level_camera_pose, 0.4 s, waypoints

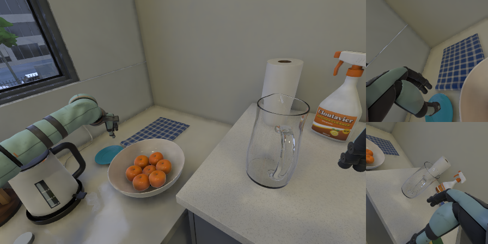R 165 160 103, 0 100 0, 37 0 93, 81, tips 13 -10 103, 18 89 104, 3 90 105. L -310 366 575, 0 99 12, 13 12 -98, 29, tips 13 -19 104, 18 -60 106, 3 -60 105. Base. Camera 1298, -5 51 86, 100 9 0
R541540276500600500537500593081t500500500i500500500m500500500 L422591394500599512513512402029t500500500i500500500m500500500 B500500500

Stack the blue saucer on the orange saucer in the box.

L407628396495599509549510413029
